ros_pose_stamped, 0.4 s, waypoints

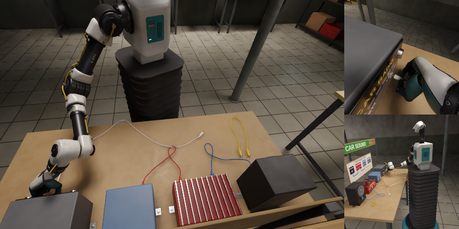R 369 -645 31, 40 -16 -90, -37 -93 0, 1, tips 17 33 107, 19 53 110, 7 45 62, -10 43 56, -22 42 51. Base. Camera 752 -361 716, -55 38 -74, 54 84 3
pose: {position: {x: 0.3686, y: -0.6449, z: 0.0309}, orientation: {x: 0.959, y: -0.181, z: 0.216, w: 0.043}}
gripper: {position: 0.0010}
thumb: {thumb_x: 0.0175, thumb_y: 0.0331, thumb_z: 0.1073}
index: {index_x: 0.0186, index_y: 0.0530, index_z: 0.1100}
middle: {middle_x: 0.0066, middle_y: 0.0451, middle_z: 0.0625}
ring: {ring_x: -0.0100, ring_y: 0.0434, ring_z: 0.0559}
little: {little_x: -0.0220, little_y: 0.0421, little_z: 0.0507}
base: {forward: 0.0000, left: 0.0000, turn_left: 0.000}

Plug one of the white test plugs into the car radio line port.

pose: {position: {x: 0.3775, y: -0.6472, z: 0.0337}, orientation: {x: 0.958, y: -0.181, z: 0.218, w: 0.044}}
gripper: {position: 0.0000}
thumb: {thumb_x: 0.0204, thumb_y: 0.0520, thumb_z: 0.0942}
index: {index_x: 0.0257, index_y: 0.0280, index_z: 0.0870}
middle: {middle_x: 0.0066, middle_y: 0.0452, middle_z: 0.0627}
ring: {ring_x: -0.0101, ring_y: 0.0435, ring_z: 0.0553}
little: {little_x: -0.0222, little_y: 0.0421, little_z: 0.0509}
base: {forward: 0.0000, left: -0.0002, turn_left: 0.000}
